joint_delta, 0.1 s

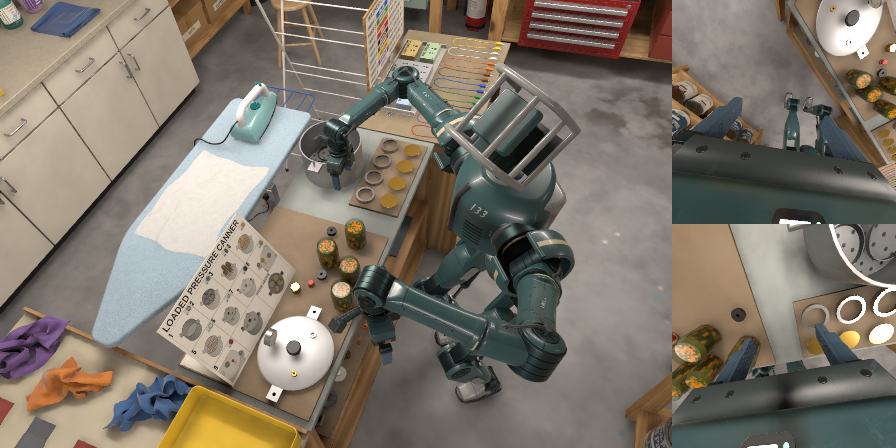R joints 86 82 -88 114 -91 89 -112, 377 -395 186, 0 0 -100, -59 -81 0, 84. L joints 138 49 -116 91 -60 102 -142, 440 288 422, -1 0 -100, 0 -100 0, 110. Torso joints 388. Base. Camera 527 724 1409, -5 -61 -79, -97 23 -11

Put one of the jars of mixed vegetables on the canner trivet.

R540445454541504491596500 L500500500500500499500500 B500500500
